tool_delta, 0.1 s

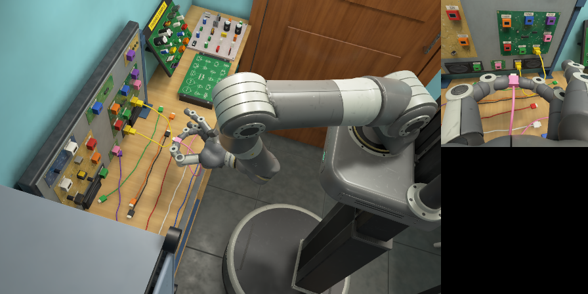R -29 929 641, -89 22 41, 42 2 91, 11, tips 0 -20 157, 30 96 176, 0 15 159, -30 96 176. Base. Camera 1946, 10 83 56, 99 -11 0

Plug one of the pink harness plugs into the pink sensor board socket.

R455490513502499500489t500520487i500500500m500469477r500500500
